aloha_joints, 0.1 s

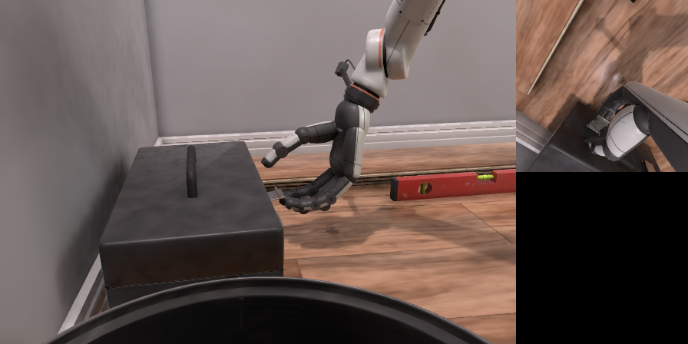R joints 24 93 52 43 43 51, 765 -124 122, 62 69 -38, -25 -28 -93, 56, tips 21 28 177, 30 105 178, 6 105 178, -18 106 173, -39 108 155. Torso joints 131. Camera 292 492 405, 62 -72 -33, -77 -64 -3
[0.417, 1.624, 0.914, 0.750, 0.752, 0.899, 0.41, 0.021, 0.028, 0.177, 0.030, 0.105, 0.178, 0.006, 0.105, 0.178, -0.018, 0.106, 0.173, -0.039, 0.108, 0.155, 0.131]

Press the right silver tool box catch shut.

[0.406, 1.571, 0.969, 0.752, 0.741, 0.913, 0.40, 0.021, 0.028, 0.177, 0.030, 0.105, 0.179, 0.006, 0.106, 0.178, -0.018, 0.106, 0.173, -0.039, 0.109, 0.155, 0.131]
